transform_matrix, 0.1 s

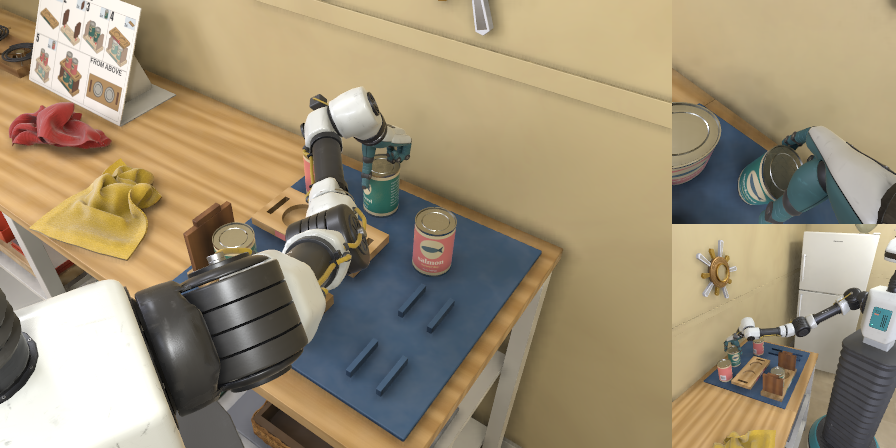R 528 -646 112, 0 0 -100, 42 -91 0, 94, tips 15 -8 124, 24 101 126, 6 102 126, -10 40 66, -22 39 60. Base. Camera -340 -112 894, 66 -32 -68, -47 -88 -3
matrix: 0.909 0.416 -0.004 0.528 0.416 -0.909 -0.001 -0.646 -0.004 -0.001 -1.000 0.112; gripper: 0.094; thumb: 0.015 -0.008 0.124; index: 0.024 0.101 0.126; middle: 0.006 0.102 0.126; ring: -0.010 0.040 0.066; little: -0.022 0.039 0.060
base: 0.000 0.000 0.000

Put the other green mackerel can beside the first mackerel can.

matrix: 0.909 0.416 -0.003 0.528 0.416 -0.909 -0.001 -0.645 -0.003 0.000 -1.000 0.107; thumb: 0.015 -0.008 0.125
